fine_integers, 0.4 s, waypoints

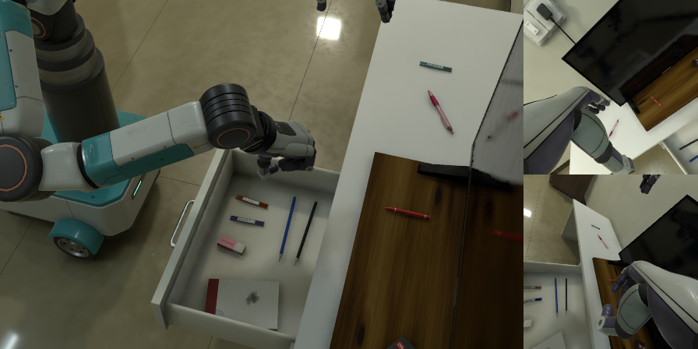R 572 -254 345, 4 -3 -100, 68 73 0, 10, tips 17 27 104, 18 66 105, 7 36 87, -9 32 78, -19 32 71. L 625 -1 500, 0 0 -100, -100 0 0, 93, tips 15 10 122, 21 -103 119, 4 -105 123, -13 -106 119, -28 -102 98. Camera 719 -913 1195, -17 59 -79, 96 28 0
57235,-25401,34525,11303,28770,-240,967,1721,2667,10434,1762,6640,10546,661,3628,8699,-879,3173,7815,-1873,3246,7056,62486,-106,50006,22217,-22208,1,9310,1504,968,12204,2123,-10342,11905,400,-10496,12289,-1252,-10559,11938,-2835,-10153,9840

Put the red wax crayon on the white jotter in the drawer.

66253,-21037,35294,7026,29877,-159,380,1719,3050,10457,1772,6479,10529,561,3627,8699,-879,3073,7816,-1773,3246,7056,62479,-104,50007,22209,-22203,-5,9310,1504,968,12204,2123,-10342,11905,400,-10496,12289,-1252,-10559,11938,-2835,-10153,9840
